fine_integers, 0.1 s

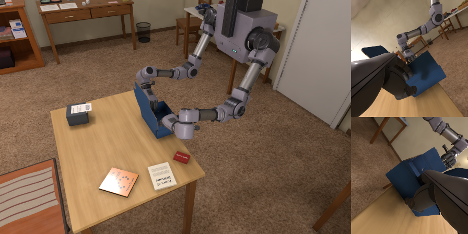R 535 -104 780, 25 16 -96, -22 97 10, 3, tips 15 42 122, 22 61 125, 5 59 124, -12 57 121, -30 56 109. L 544 180 871, -2 -43 -90, 3 90 -43, 24, tips 15 -28 124, 22 -67 125, 5 -67 126, -13 -67 122, -33 -68 110. Base. Camera 970 992 1702, -38 -67 -64, -88 47 2
53476,-10387,78035,-2939,28553,1929,327,1490,4207,12241,2173,6139,12524,500,5929,12442,-1167,5703,12082,-2990,5577,10906,54439,18020,87148,-522,-30538,6829,2425,1539,-2758,12401,2225,-6686,12490,500,-6680,12567,-1258,-6730,12158,-3255,-6843,10952,0,0,0

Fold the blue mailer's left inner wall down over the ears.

53433,-10366,77939,-2948,28559,1946,0,1793,6708,10940,2074,4263,11744,500,5191,12131,-1182,5278,11909,-2990,5377,10907,54348,15139,87197,-678,-30832,5631,2647,1538,-2627,12424,2221,-6739,12501,500,-6867,12604,-1267,-6723,12161,-3271,-6823,10951,7,0,0
